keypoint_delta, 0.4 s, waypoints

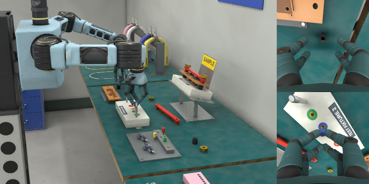R -9 558 1568, 0 100 0, -90 0 44, 5, tips 19 -11 130, 19 10 130, -19 5 130, -19 -5 130. L -96 593 1990, 0 100 0, -32 0 95, 60, tips 19 38 131, 19 -38 131, -19 -38 131, -19 38 131. Base. Camera 1436, 0 31 95, 100 0 0

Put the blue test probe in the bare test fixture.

R499508500495500502504500498t500521489i500465476m500469477r500531477 L500500500502500496498500504i500500500m500500500r500501500 B500500500
